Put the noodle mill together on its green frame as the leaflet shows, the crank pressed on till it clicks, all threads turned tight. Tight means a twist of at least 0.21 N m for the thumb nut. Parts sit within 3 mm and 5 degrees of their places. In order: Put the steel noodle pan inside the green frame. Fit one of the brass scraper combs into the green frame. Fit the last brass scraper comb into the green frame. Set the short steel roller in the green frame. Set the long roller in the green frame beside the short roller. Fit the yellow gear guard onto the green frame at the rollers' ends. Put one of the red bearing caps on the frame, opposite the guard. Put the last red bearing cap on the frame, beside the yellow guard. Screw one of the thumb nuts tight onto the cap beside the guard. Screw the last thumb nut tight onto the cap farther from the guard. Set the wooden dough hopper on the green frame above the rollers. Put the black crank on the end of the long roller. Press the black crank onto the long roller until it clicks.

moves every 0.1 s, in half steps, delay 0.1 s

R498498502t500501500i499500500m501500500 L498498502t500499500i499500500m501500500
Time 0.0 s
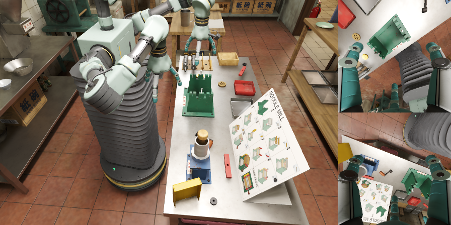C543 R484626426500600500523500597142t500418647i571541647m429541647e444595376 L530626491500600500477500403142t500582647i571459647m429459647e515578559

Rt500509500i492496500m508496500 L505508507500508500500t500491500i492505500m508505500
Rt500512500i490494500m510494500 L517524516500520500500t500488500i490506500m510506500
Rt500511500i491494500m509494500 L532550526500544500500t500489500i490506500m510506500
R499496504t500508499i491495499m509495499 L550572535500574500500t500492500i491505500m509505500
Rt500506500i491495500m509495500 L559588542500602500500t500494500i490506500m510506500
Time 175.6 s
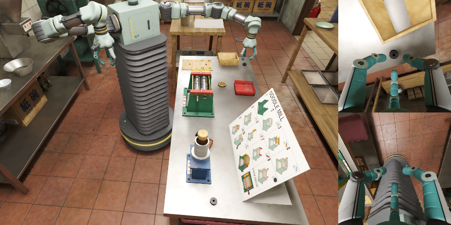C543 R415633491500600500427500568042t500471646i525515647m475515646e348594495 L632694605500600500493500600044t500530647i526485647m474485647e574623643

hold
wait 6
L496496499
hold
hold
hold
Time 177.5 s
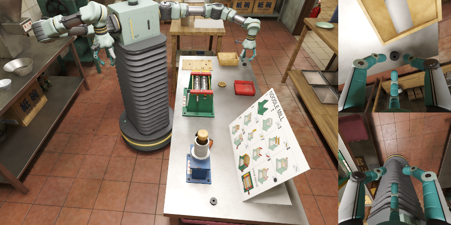C543 R415633491500600500427500568042t500471646i525515647m475515646e348594495 L632696604500600500493500600044t500530647i526485647m474485647e574625643

L496548501
L496532503
hold
hold
L498498500t500496500i496503500m504503500
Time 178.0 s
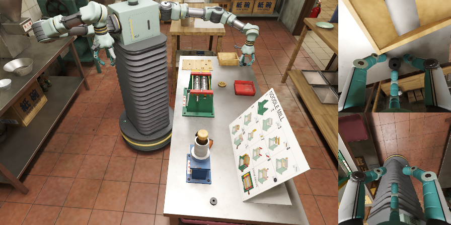C543 R415633491500600500427500568042t500471646i525515647m475515646e348594495 L632706604500600501493499600044t500530647i526485647m474485647e574629640

Lt500489500i495503500m509506500
Li495503500m504503500
Lt500495500i495503500m505503500
Lt500498500i495503500m503502500
Lt500494497i492505496m509505496
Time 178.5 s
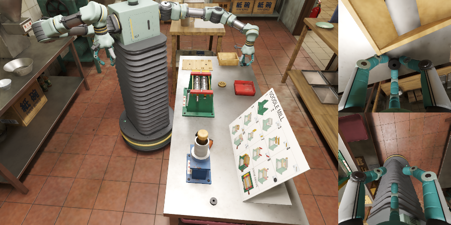C543 R415633491500600500427500568042t500471646i525515647m475515646e348594495 L632707604500600500493500600029t500520647i521488647m480488647e574630640

Lt500489495i487507493m514508493
Lt500489495m514508493
Lm513508493
hold
Lm513509493
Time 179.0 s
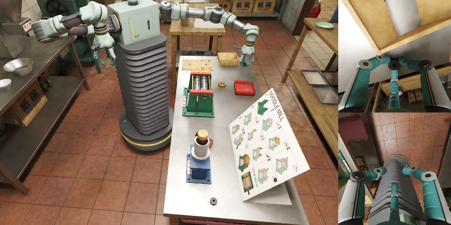C543 R415633491500600500427500568042t500471646i525515647m475515646e348594495 L632707604500600500493500600023t500519646i517491646m483489646e574630640

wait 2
Lt500489495i488506494m514509492
hold
Li487507494m515510492
Lt500488495i487507493
Li486507493
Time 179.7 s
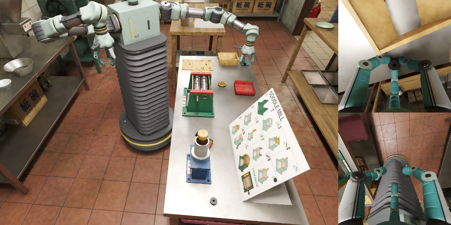C543 R415633491500600500427500568042t500471646i525515647m475515646e348594495 L632707604500600500493500600023t500519646i517491646m483490646e574630640

Lt500488494m516510491
hold
Lt500487494m516511491
Li485508492m517511490
Lm517512490
L496484501t500486493i484508491m518512489
L494460499
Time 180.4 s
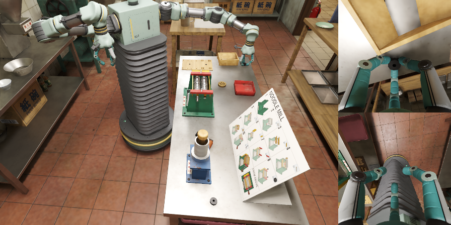C543 R415633491500600500427500568042t500471646i525515647m475515646e348594495 L632707604500600500493500600023t500518646i517491646m483490646e574630640

L486428498i483508491
L473398492
L454380489500502500500
L435376481
L418380476500502500500m519513488
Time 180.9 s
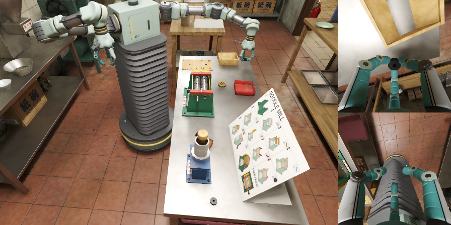C543 R415633491500600500427500568042t500471646i525515647m475515646e348594495 L630697603500600500493500600023t500518646i517491645m483490646e574623646

L405388474500502500500
L396396469500504500500
L390402468
L384408467500504500500
L380414465
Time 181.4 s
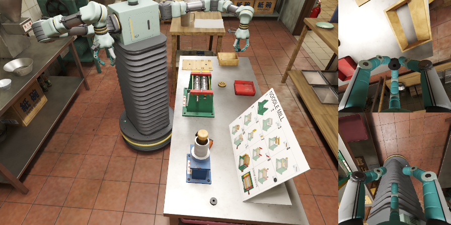C543 R415633491500600500427500568042t500471646i525515647m475515646e348594495 L612673597501600500495500600023t500518646i517491645m483490646e572616656

L380420465500504500500
L380426465
L386434467498504502500e502474486
L394444469
L413454475
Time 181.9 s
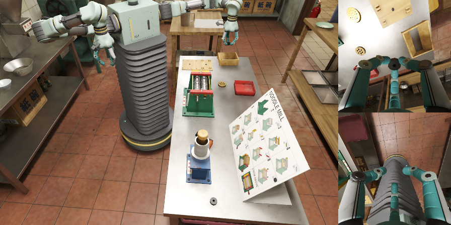C543 R415633491500600500427500568042t500471646i525515647m475515646e348594495 L589658591501600500497500600023t500518646i517491645m483490646e571612658

L433466482500502502500i484508492
L454476489
L473486494
hold
hold
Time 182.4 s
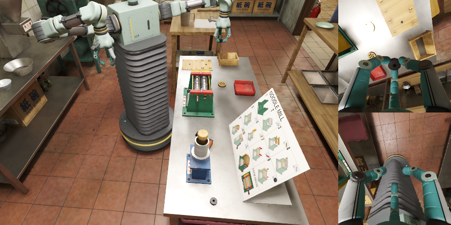C543 R415633491500600500427500568042t500471646i525515647m475515646e348594495 L576651587500600500499500600023t500518646i517490645m483490646e571609655

hold
hold
hold
hold
L500498502
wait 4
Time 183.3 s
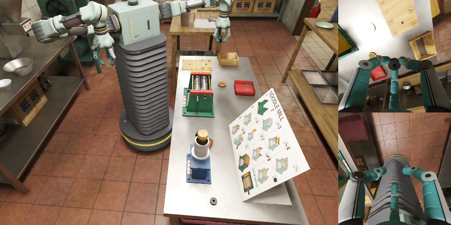C543 R415633491500600500427500568042t500471646i525515647m475515646e348594495 L576651586500600500499500600023t500518646i517490645m483490646e571609655

B501499501
B503495504
B507488508
B511482513
B515475517
Lt500485493i485508493 B518470522
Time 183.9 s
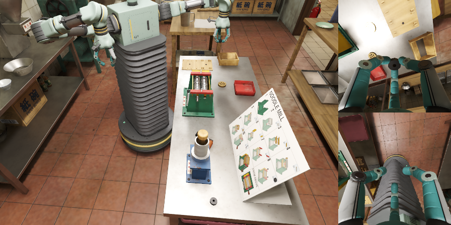C543 R416633488500600500425500566042t500471646i525515647m475515646e348594489 L575651586500600500497500600023t500518646i517490645m483490646e569609653

B522464526
B526459530
L498498502 B529454533
B531450537
B534446540
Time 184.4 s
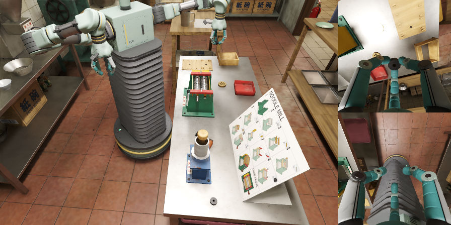C543 R419633466500600500419500559042t500471646i525515647m475515646e351594461 L568651579500600500487500599023t500518646i517490646m483490646e556609646

B537442542
B539440544
B540438546
B541436548
B542434549
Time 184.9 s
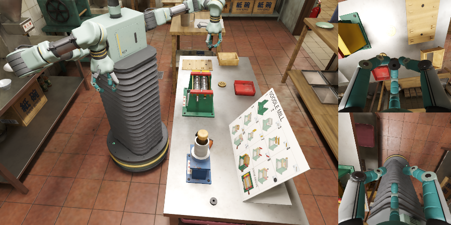C543 R428633433500600500411500546042t500471646i525515647m475515646e362594419 L558651566500600500473500596023t500518646i517490646m483490646e537609631

B543434549
B543434548
B542435548
B541436547
B540438546
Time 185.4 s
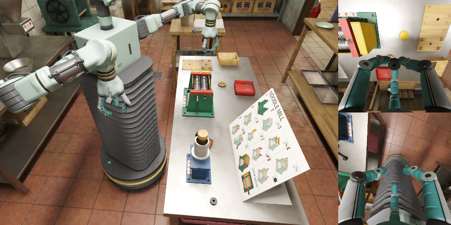C543 R444633397500600500405500531042t500471646i525515647m475515646e382594373 L550651551500600500457500590023t500518646i517490646m483490646e517609612

B538440544
B536443542
B534447539
B531451536
B528455533
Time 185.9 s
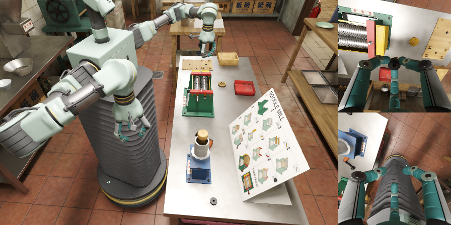C543 R462633371500600500401500517042t500471646i525515647m475515646e405594335 L545651538500600500445500583023t500518646i517490646m483490646e503609592

B525460529
B522466525
B517471521
B513477517
B510483512
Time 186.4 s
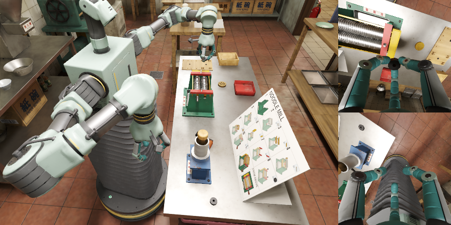C543 R479633351500600500400500506042t500471646i525515647m475515646e424594312 L543651527500600500436500577023t500518646i517490646m483490646e496609578

B507490507
hold
hold
hold
hold
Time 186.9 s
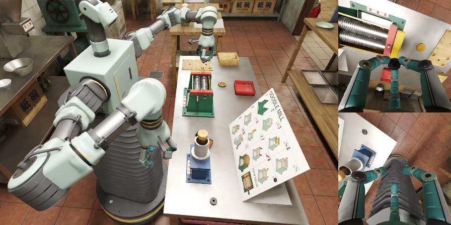C543 R483633348500600500400500504042t500471646i525515647m475515646e429594307 L543651524500600500434500575023t500518646i517490646m483490646e495609574

hold
hold
L490512489
L483526482
L477534479
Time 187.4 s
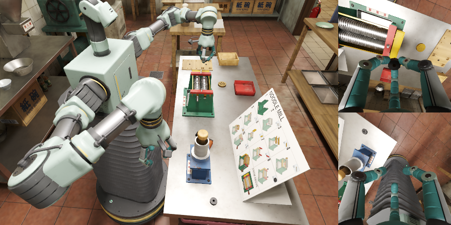C543 R483633348500600500400500504042t500471646i525515647m475515646e429594307 L543652525500600500434500575023t500518646i517490646m483490646e495609574

L479532481
L486520488
L491510493
hold
hold
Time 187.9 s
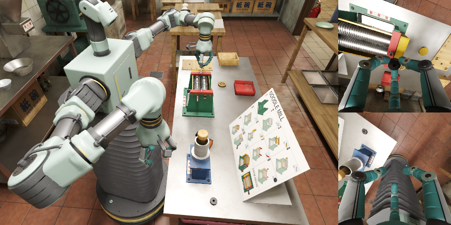C543 R483633348500600500400500504042t500471646i525515647m475515646e429594307 L540657522500600500434500575023t500518646i517490646m483490646e495611574

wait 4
L498500498
L495502497
L493506495
L493508493
L493510491
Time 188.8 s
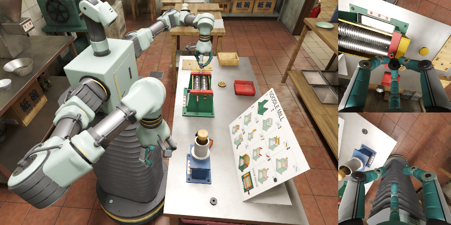C543 R483633348500600500400500504042t500471646i525515647m475515646e429594307 L539658521500600500434500575023t500518646i517490646m483490646e495611574

L493510491
L493510491
L493510493
L493512495m519514487
L495512497
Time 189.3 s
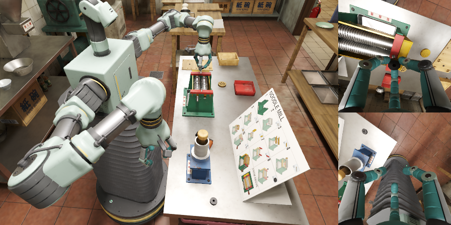C543 R483633348500600500400500504042t500471646i525515647m475515646e429594307 L538660520500600500434500575023t500518646i517490646m483490646e495612574

L496514499
L498512498
L498514500
L498514500
L496514501
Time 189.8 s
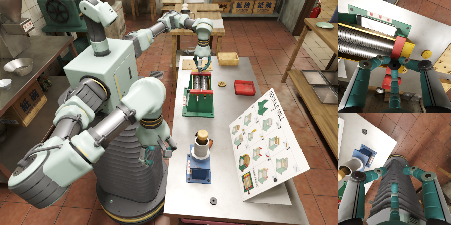C543 R483633348500600500400500504042t500471646i525515647m475515646e429594307 L538663519500600500434500575023t500518646i517491646m483490646e495613574

hold
L496504501
hold
hold
hold
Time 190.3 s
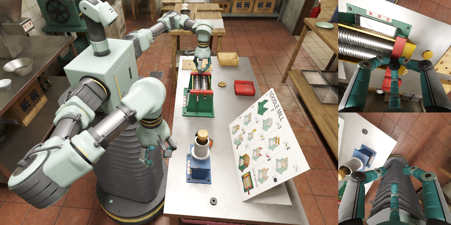C543 R483633348500600500400500504042t500471646i525515647m475515646e429594307 L538666519500600500434500575023t500518646i517490646m483490646e495614574

hold
L498498498502546500500t500483491i482510490m523516485
L498500498502594500500t500481490i479511488m525517483
L498500498502636500500i479512488
L498498498500652500500i480512488m526516482
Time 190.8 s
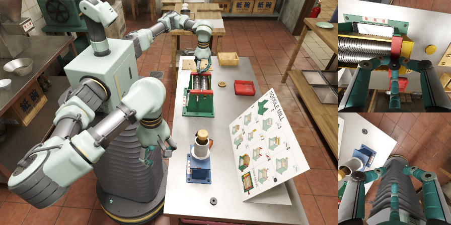C543 R483633348500600500400500504042t500471646i525515647m475515646e429594307 L538666519500600501456500590022t500518645i516490646m482491646e495614574

L498498498500656502500t500481489e502484498
L498498498500658502500
L498498498500660502500
L496498499500660502500
L496498499500660502500
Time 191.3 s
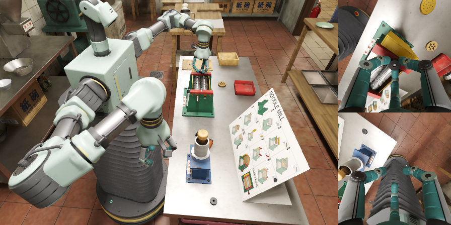C543 R483633348500600500400500504042t500471646i525515647m475515646e429594307 L538666519500600500555500583022t500518645i516491646m482491645e495612574

L496498499500660500500
L496498499500660500500
L496498499500658500500
L494498499500658502500e503484495
L493498497500658502500
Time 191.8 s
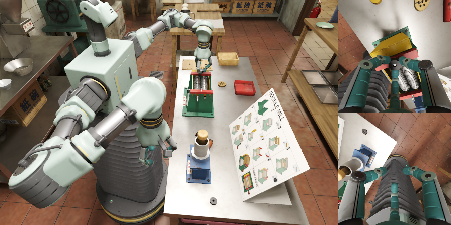C543 R483633348500600500400500504042t500471646i525515647m475515646e429594307 L538666519500600500600500492022t500519645i516491646m482491645e495611574

L494498499500660502500
L494498499500660502500i480510488m525514483
L494498499500660502500
L494498499500660502500
L494498501500658502500
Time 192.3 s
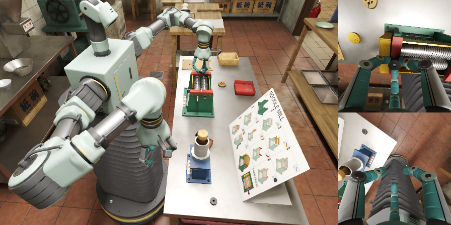C543 R483633348500600500400500504042t500471646i525515647m475515646e429594307 L539666519500600500542500409022t500518645i517492646m483490645e495608574

L494498501500658502500
L494496501500658500500e501484496
L494496501500660500500
L494496501500660500500i478510488m524516484
L496496503500660502500
